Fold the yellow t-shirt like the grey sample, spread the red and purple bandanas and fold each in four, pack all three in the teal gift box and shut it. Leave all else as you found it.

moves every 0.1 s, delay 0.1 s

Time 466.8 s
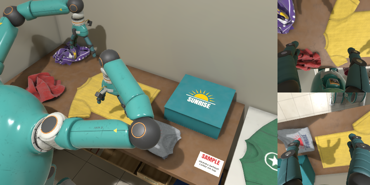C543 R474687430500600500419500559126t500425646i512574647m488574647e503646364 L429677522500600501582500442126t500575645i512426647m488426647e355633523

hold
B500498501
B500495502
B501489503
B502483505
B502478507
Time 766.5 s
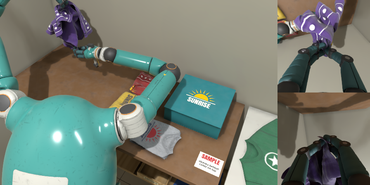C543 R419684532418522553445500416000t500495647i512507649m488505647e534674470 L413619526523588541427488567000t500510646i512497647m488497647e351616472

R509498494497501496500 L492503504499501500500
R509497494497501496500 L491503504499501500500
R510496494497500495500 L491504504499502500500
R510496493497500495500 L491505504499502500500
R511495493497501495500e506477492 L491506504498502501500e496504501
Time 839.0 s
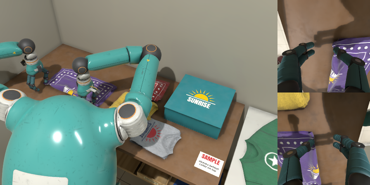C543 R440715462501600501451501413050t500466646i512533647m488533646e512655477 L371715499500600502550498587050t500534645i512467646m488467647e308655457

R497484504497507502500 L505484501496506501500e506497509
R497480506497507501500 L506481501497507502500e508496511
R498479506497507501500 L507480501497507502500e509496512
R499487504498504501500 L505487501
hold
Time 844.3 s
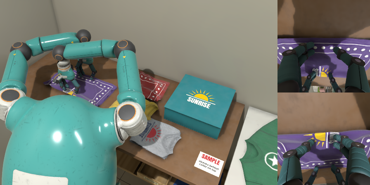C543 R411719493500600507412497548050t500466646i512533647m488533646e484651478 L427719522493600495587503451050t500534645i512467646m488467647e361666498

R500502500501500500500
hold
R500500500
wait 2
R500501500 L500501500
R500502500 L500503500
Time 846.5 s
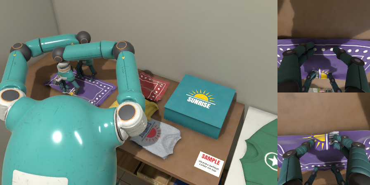C543 R411721494501600507412498548050t500466645i512533646m488533646e483652478 L427721521494600495587503451050t500534646i512467647m488467647e360667498

hold
Li500501500
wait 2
Rt500505500i500496500m500495500 Lt500495500i500506500m500505500
L500504500i500505500
Rt500505500i500495500m500495500 Lt500495500i500505500m500505500
R500504500t500505500i500496500m500495500 Lt500495500i500505500m500505500
Rt500505500i500496500m500495500 Lt500495500i500505500m500506500
Rt500505500i500496500m500495500 Lt500495500i500505500m500505500
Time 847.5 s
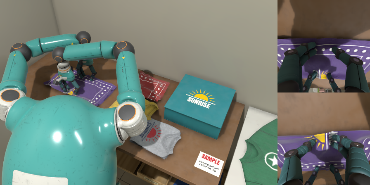C543 R411721494502600507412498548041t500470645i512529646m488527646e483652478 L427721521494600495587503451041t500530646i512471647m488473647e360667498

Rt500505500i500496500m500495500 Lt500495500i500505500m500506500
R500503501t500505500i500496500m500495500 Lt500495500i500505500m500506500
Rt500505500i500496500m500495500 Lt500495500i500505500m500506500
Rt500505500i500496500m500495500 Lt500495500i500505500m500506500
R500504500t500505500i500496500m500495500 Lt500495500i500505500m500506500
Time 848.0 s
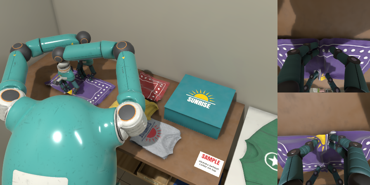C543 R411721494502600507412498548029t500477645i512525646m488520646e483652478 L427721521494600495587503451027t500524646i512478646m488481647e360667498

Rt500505500i500496500m500495500 Lt500495500i500505500m500506500
Rt500504500m500495500 Lt500495500i500505500m500506499
Rt500504500i500496501m500495500 Lt500495500i500504500m500506499
Rt500504500m500495500 Lt500495500i500504501m500506500
R500503500t500504501i500496501m500495500 Lt500495500i500504500m500505500
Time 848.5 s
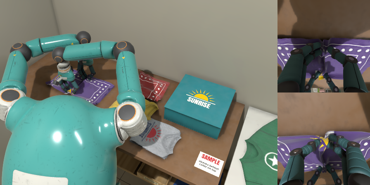C543 R411721494502600507412498548017t500483645i512521646m488513647e483652478 L427721521494600495587503451014t500518646i512485646m488488647e360667498

Rt500504500i500496500m500494500 Lt500495500i500505500m500505500
Rt500505500i500495500m500494500 Lt500494500i500505500m500506500
Rt500506500i500495500m500493499 Lt500494500i500505500m500505500
Ri500495500m500493499 Lt500499500i500505500m500506500
Rt500506499i500495500m500493499 L499504501i500506499m500502499
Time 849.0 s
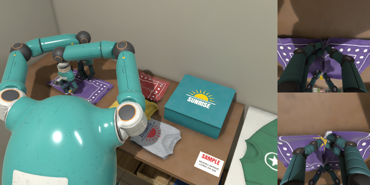C543 R411721494501600507412498548007t500488646i512516646m488507647e483652478 L427721521494600495587503451005t500513647i512489647m488493648e360667498

Rt500501499i500495500 Lt500499499i500507499
Ri500495500m500498499 L500504500i500507499
Ri500494500 Lt500497499i500502499m500502499
Ri500494500 Lt500492497i500505498m500506498
Ri500499500m500497499 Lt500487495i500508496m500510496
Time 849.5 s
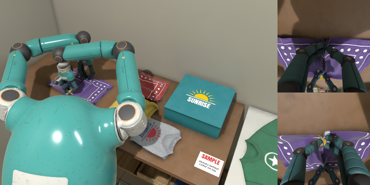C543 R411721494501600508412498548003t500488646i512510647m488505647e483652478 L427721521494600495587503452005t500515647i512492647m488494647e360667498

Rt500508497i500496498m500493497 Lt500484493i500511495m500512495
Rt500512495i500493497m500489496
Rt500515494i500491496m500488495
R500503500t500514494i500491496
L500504501
hold
R500504500
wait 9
R500503499
hold
R500504500
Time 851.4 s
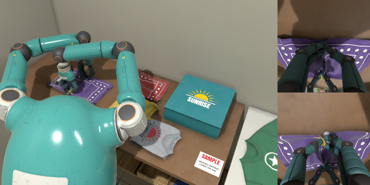C543 R411721494502600508412498548000t500489646i512508646m488504647e483652478 L427721521494600495587503451003t500513646i512492647m488495647e360667498

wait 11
R500502500 L499504500500499500500
R501501500
R500500500 L499503500
R500499500 L499502500499500500500
R499498500 L499500501
R499497500 L499499501
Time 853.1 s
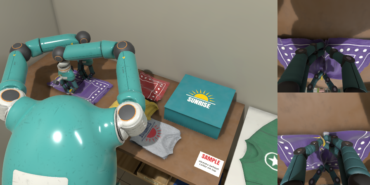C543 R412721494502600507412498548000t500490645i512508646m488504647e483652478 L427721521494600494588503452003t500513646i512492647m488495647e360667498

R499496500 L500497500499500500500
R500495500500500499500m500488494 L500495500
R500493500 L501493500
R500492499 L500492500
R500491500501500499500 L500490500499500500500
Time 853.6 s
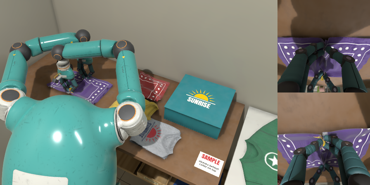C543 R411718494503600507412499548000t500490645i512507646m488504647e483650478 L426718521494600493588502452003t500513646i512492647m488495647e360666498

R500489500 L500489500
R500488500 L500488500499500500500
R500487500 L500487500
R500486500500500499500 L500486501499500500500
R500485500 L500485501
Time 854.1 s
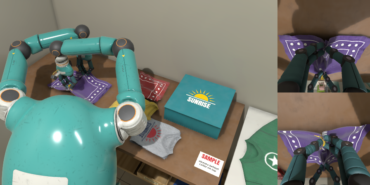C543 R411712494503600508412499548000t500490645i512507646m488504647e482647477 L427712521494599492588501452003t500513646i512492647m488495647e361663498

R500484500e499497499 L501484500499500500500e503486499
R500484500e499489496 L501484499e503482497
R500484500 L500484500499500501500e504485498
R500484500501500499500 L499484500e503488498
R500484500 L500484500e501487497
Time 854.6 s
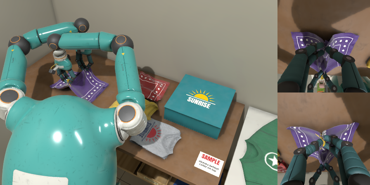C543 R411703494504600508412500548000t500490645i512507646m488504647e482642475 L427703521494599490588501452003t500513646i512492647m488495647e362656497

R500484500 L500484501499499500500e502483496
R501483500 L500483501
R501482500501499500500 L500482500e503484496
R501481499 L501481500500499500500e503483495
R501481499500499500500 L500481500500498500500e504485496
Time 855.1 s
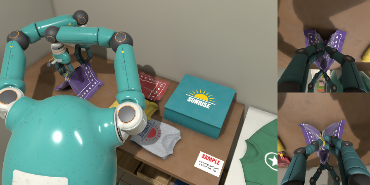C543 R412694494505599510412500547000t500490645i512507646m488504647e481638473 L427694521493599489588500453003t500513646i512492647m488495647e364648495

R501482500500498499500 L500482500
R502482500501498499500 L500482501499498501500e505488496
R502484499501498500500 L500483501e505484494
R502485499500498500500 L501485501500498500500
R502487500500498500500 L501487500500497500500
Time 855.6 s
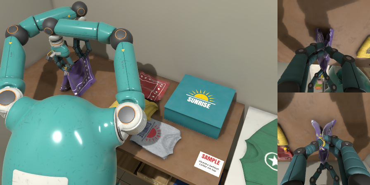C543 R413684494505599511410500545000t500490645i512507646m488504647e482633471 L426684522493599488590501456003t500513646i512492647m488495647e366640493

R503488500500497500500 L500488501500497500500
R505489499500496500500 L500489501500496500500
R506490499500494500500 L501490501500494500500
R508491499499493499500 L501491502500493500500
R510492499499491499500 L501492503500492499500
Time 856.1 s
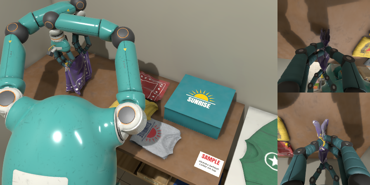C543 R415677493504599511407500538000t500490645i512507646m488504647e484631470 L427678522494599487593500463003t500513646i512492647m488495647e368637492

R512492500499490500500 L501493503500490499500
R514493500500489500500 L502493503501488499500
R515494500500488499500 L502493503501488499500
R515494500499488499500 L502494502500488499500
R515495500499488499500 L502495502500488499500
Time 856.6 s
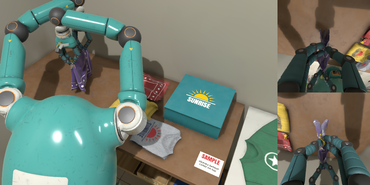C543 R422673493503599511402501519000t500490645i512507646m488504647e490630470 L428673524499599488598499481002t500513646i512492647m488495647e368636491

R516496500499488499500e515498498 L502496502500487499500
R515496500499488499500 L502496501501487499500
R514496501499489499500 L502497501501489499500
R508498501500493499500 L501498500500494500500
L500499500500498500500
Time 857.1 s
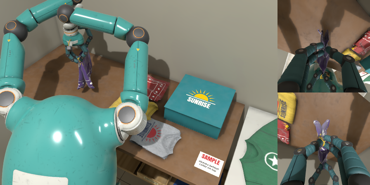C543 R430671493502599510400503497000t500490645i512507646m488504647e498631470 L429671524504599489600497504002t500513646i512492647m488495647e368635490

L500500500
hold
hold
L500500500
hold
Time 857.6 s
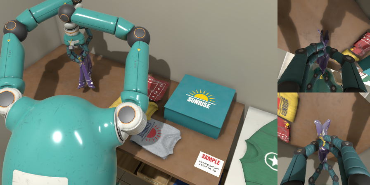C543 R430671493503599511400503495000t500490645i512507646m488504647e499631470 L429671524504599489600497506002t500513646i512492647m488495647e368635490

hold
hold
hold
hold
hold
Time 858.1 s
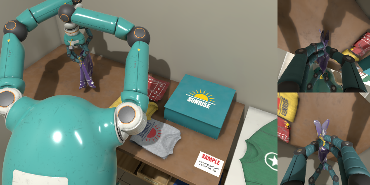C543 R430671493503599511400503495000t500490645i512507646m488504647e499631470 L429671524504599489600497506002t500513646i512492647m488495647e368635490

hold
hold
hold
hold
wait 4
R509500502500495499500 L502500501500495499500
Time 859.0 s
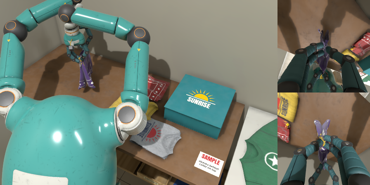C543 R430671493503599511400503495000t500490645i512507646m488504647e499631470 L429671524504599489600497506002t500513646i512492647m488495647e368635490

R517501503500489499500 L505499502499490499500
R521501505499487499500 L506500503499488499500
R521500505499487499500 L507500503500487499500
R521500505500487498500 L507500503501486498500e500495498
R522500506500486498500 L507500502501486498500
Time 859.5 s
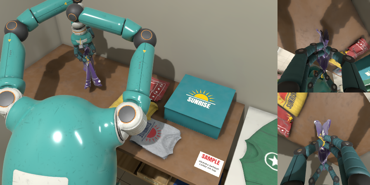C543 R439671495502599510403505477000t500490645i512507646m488504647e506633470 L432671526507599489597495523002t500513646i512492647m488495647e368635490

R522500507500486499500e519499494 L507500501501486499500
R522500508500486499500e519494491 L508500501501486499500
R521499507501486498500e516497493 L508500500501486499500
R520500507501486498500e515503496 L507500500501486499500
R520501508500487498500e515506497 L507501500501486499500
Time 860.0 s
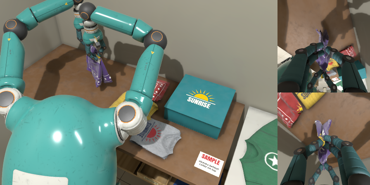C543 R451671499503599512413508452000t500490645i512507646m488504647e516633467 L436671526512599494588492548002t500513646i512492647m488496647e369632489

R519500508500487499500e515506497 L507500499501487499500
R518500507500487499500e513505497 L507501498501487499500
R517501507501488499500 L506501498501488500500
R515502507501489499500 L506501499501489500500
R514502507501489499500e510500495 L506501498501489500500
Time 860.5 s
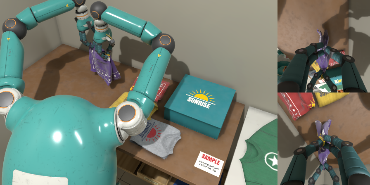C543 R461671503502599513427510432000t500490645i512507646m488504647e524636466 L440671526515599499573490568001t500513646i512492647m488496647e369631489

R513503506500490498500e509495492 L506503498501489500500
R512503506500491499500e508496493 L505504498501490499500
R510503506501491499500e508503497 L504504498501491499500
R510503506501492499500e507505499 L504503498501492500500
R509504505500493499500 L504504498501493500500
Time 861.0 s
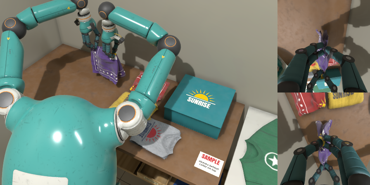C543 R468673507501599515442513420000t500490645i512507646m488504647e529636463 L443673525515599504558488580001t500512646i512492647m488496647e369630488

R508504504500494499500 L504504498501494500500
R506503503501494500500 L503503498501494500500
R505503503501495500500 L503503499501495500500
R503502502500497500500 L502502499500497500500
hold
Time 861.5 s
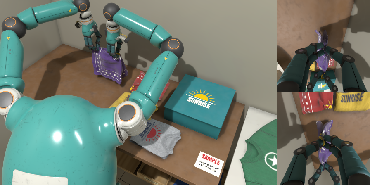C543 R472675509500599516452514414000t500490645i512507646m488504647e532639462 L445675524515599508548486586001t500512646i512492647m488496647e369629488

hold
hold
hold
hold
hold
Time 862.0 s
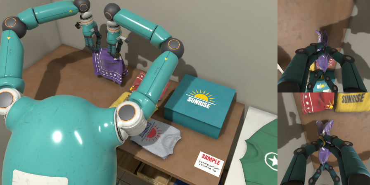C543 R472675509500599515452514413000t500490645i512507646m488504647e532639463 L445675524515599508547486587001t500512646i512492647m488496647e369629488

hold
hold
hold
hold
hold
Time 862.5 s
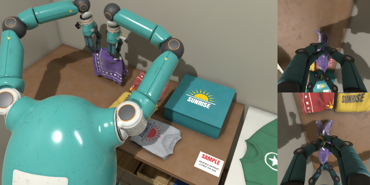C543 R472675509500599515452514413000t500490645i512507646m488504647e532639463 L445675524515599508548486587001t500512646i512492647m488496647e369629488

hold
hold
R500504500 L500504500
R499508499500500499500 L500508500501500501500
R499510499 L499510499
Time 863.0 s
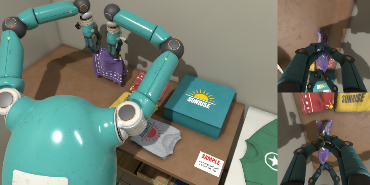C543 R472676509500599515453514413000t500490645i512507646m488504647e532639463 L445676524514599508548486587001t500512646i512492647m488496647e369629488

R499509498 L499509498
R499509497 L498509497
R499509497 L498508497
R498508497 L498508496
R497507495 L497508495
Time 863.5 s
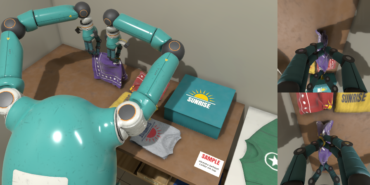C543 R471681508501599515453514413000t500490645i512507646m488504647e533641463 L444681523514599508548486587001t500512646i512492647m488496647e368630488

R496507492 L495507492
R495506489 L494506490
R493506487 L493506487
R492506485501500500500e500496498 L492506485500500499500
R491506484 L491505484501500499500
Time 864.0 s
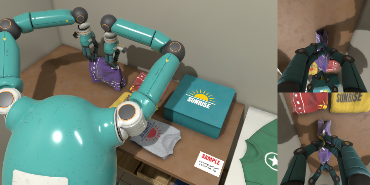C543 R468685502501599516453514413000t500490645i512507646m488504647e534642463 L441685517514599509548486587001t500512646i512492647m488496647e363631488

R492506484 L491506484
R492509485500500499500 L492508485
R492510486 L492510486
R492511487 L492512487500500500500
R493513487 L492513487e490500496
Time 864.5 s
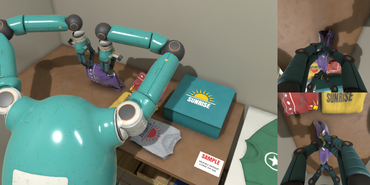C543 R464689494502599517453516413000t500490645i512507646m488504647e533642463 L436689509515598510548484587001t500512646i512492647m488496647e355631486

R493515486501500500500 L492514486
R493515486 L492514486
R493515486 L492515487
R493516487 L492516487500500500500
R493516487e494502504 L493516487501500500500
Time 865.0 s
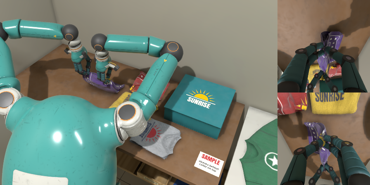C543 R460697486502598518453517414000t500490645i512507646m488504647e532644465 L432697502515598510548484586001t500512646i512492647m488496647e350632484

R493515487e495500503 L493515487
R493514487501500500500 L492515487
R493515487 L492515486500500499500
R493515486500500499500 L492514487
R493515487 L493514487
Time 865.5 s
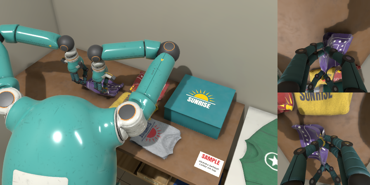C543 R456706479502598519453518414000t500490645i512507646m488504647e529645467 L428706494516598511548482586001t500512646i512492647m488496647e346635484

R493514487 L493515487501500500500
R493514487501500500500 L493514488
R493513488 L493512488
R494511489 L493511489e497500498
R495509490 L494510490
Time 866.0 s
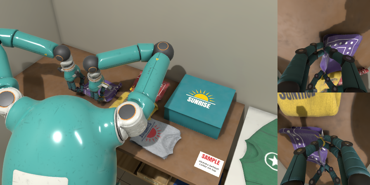C543 R452713472503598520453519414000t500490645i512507646m488504647e524648471 L424713487516598512548481586001t500512646i512492647m488496647e343637484

R495508491 L495508490
R495507492 L495507491
R496506492 L495506492
R496505492 L496505493
R496504493 L496504493
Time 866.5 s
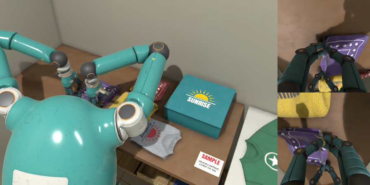C543 R449717467503598520453519414000t500490645i512507646m488504647e519650473 L422717482516598512547481586001t500512646i512492647m488496647e341637483

R497503494 L496503494
R497503495 L497503495
R498502497 L498502497
hold
hold
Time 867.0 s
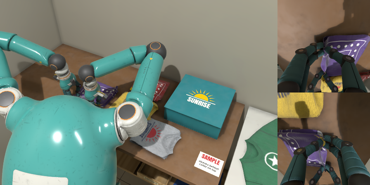C543 R448719465503598520453519414000t500490645i512507646m488504647e516650474 L420719480516598512547481586001t500512646i512492647m488496647e340638483

hold
R500500499t500510495i500495498m500491496 L500500499t500489495i500508496m500507496
Rt500499498i500505500m500504498 Lt500500498i500497499m500495499
R499499499499500500500t500486500i500517501m500519500 L499500499499500500500t500512500i500484500m500481500
R499499498499500501500t500481501i500520501m500523500 L499500498t500517500i500480500m500478500
R499499498498500501500t500483501m500520500 L499499498498500501500t500515500m500482500
R499499498498500501500t500492500m500510500 L499499498t500508500
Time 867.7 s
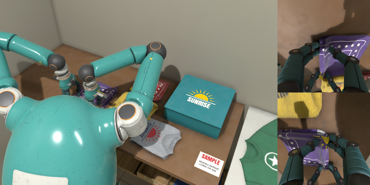C543 R448719464502598518453517414029t500476646i512523647m488522647e517650474 L420719479516598511548483586030t500524645i512477647m488478647e340638483

R499499498498500501500 L499499498498500501500m500496500
R499499498498500501500 L499499498498500501500
R499499498498500501500 L499499498498500501500
R498499497498500501500 L499498497498500501500
R498499496497500502500 L498498497497500502500
